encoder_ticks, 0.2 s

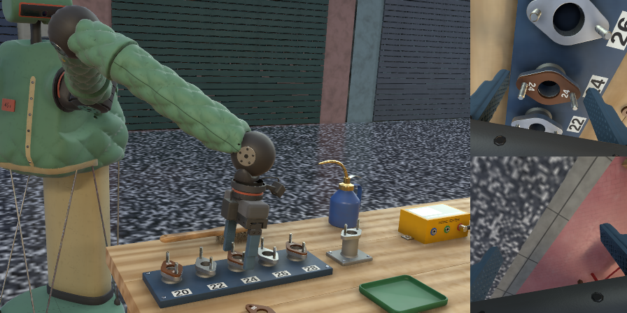R joints 94 19 -64 117 106 -112 102, 538 75 332, 0 0 -100, 0 100 0, 110. L joints 115 26 118 76 -120 -66 -134, 587 942 45, 7 -8 -99, 71 71 0, 85. Torso joints 565. Camera 1470 1233 454, -92 -32 -22, -34 94 4
3120,2262,1318,3381,3259,774,3212,110,3358,2342,3389,2912,681,1301,523,85,565

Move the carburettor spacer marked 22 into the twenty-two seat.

3120,2263,1318,3382,3259,774,3213,110,3366,2335,3379,2916,678,1292,525,85,565
